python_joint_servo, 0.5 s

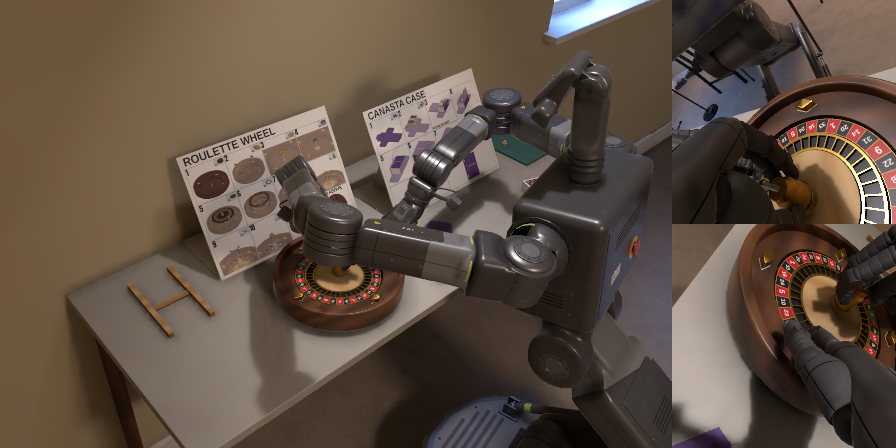R joints 94 25 -95 115 -108 61 -154, 387 28 819, -6 -16 -99, 38 91 -17, 29, tips 55 104 74, 27 143 97, 4 153 103, -18 145 97, -40 123 85. L joints 108 32 -112 76 -46 97 56, 465 184 859, 0 -1 -100, 96 28 0, 20, tips 15 -28 124, 24 -63 126, 6 -64 125, -10 -40 58, -22 -41 53. Torso joints 204. Base. Camera -211 1104 1824, 48 -64 -60, -80 -60 1
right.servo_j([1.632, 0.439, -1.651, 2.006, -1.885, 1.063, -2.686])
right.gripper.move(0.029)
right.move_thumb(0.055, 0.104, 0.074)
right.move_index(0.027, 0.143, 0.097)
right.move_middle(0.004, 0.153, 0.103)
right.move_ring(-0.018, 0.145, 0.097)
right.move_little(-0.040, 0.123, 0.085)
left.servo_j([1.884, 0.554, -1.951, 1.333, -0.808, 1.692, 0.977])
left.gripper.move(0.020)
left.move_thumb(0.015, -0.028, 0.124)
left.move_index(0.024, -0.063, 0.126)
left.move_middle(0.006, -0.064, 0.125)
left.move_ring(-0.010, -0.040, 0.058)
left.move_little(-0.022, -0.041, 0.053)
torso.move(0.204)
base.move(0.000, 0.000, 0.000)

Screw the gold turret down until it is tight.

right.servo_j([1.637, 0.437, -1.650, 2.006, -1.880, 1.070, -2.683])
right.gripper.move(0.031)
right.move_thumb(0.056, 0.104, 0.074)
right.move_index(0.026, 0.144, 0.097)
right.move_middle(0.004, 0.157, 0.096)
left.servo_j([2.007, 0.364, -2.089, 1.505, -1.161, 1.840, 0.135])
left.gripper.move(0.006)
left.move_thumb(0.015, -0.040, 0.121)
left.move_index(0.023, -0.056, 0.124)
left.move_middle(0.006, -0.060, 0.123)
left.move_ring(-0.010, -0.041, 0.057)
left.move_little(-0.022, -0.042, 0.051)
torso.move(0.203)
